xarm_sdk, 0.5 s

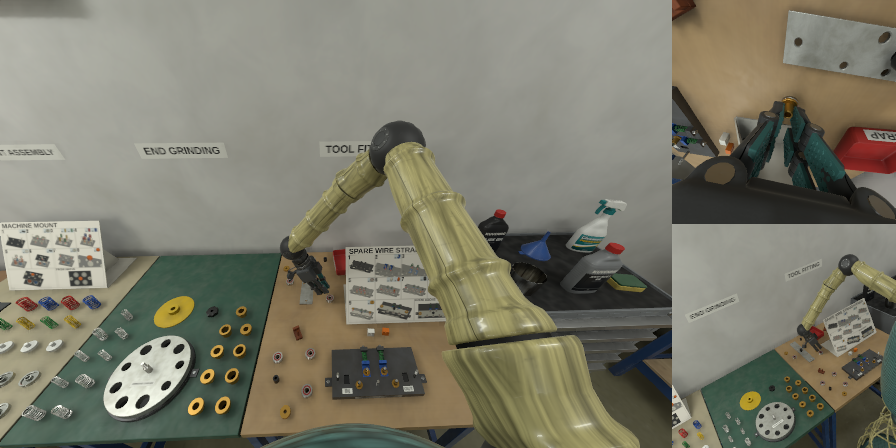R 708 -144 964, -16 -39 -91, 91 -41 1, 12. Base. Head -17 36. Camera 134 -27 1698, 78 -24 -58, -29 -96 0
arm.set_servo_cartesian([707.7, -144.1, 963.8, 179.3, 24.9, 65.7])
arm.set_gripper_position(91)
base.move(0.0, 0.0, 0.0)
head.move(-17.1, 35.6)

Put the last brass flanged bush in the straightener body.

arm.set_servo_cartesian([571.6, -177.9, 968.5, 180.2, 25.3, 46.5])
arm.set_gripper_position(0)
base.move(0.2, 0.0, 0.0)
head.move(-17.0, 35.6)
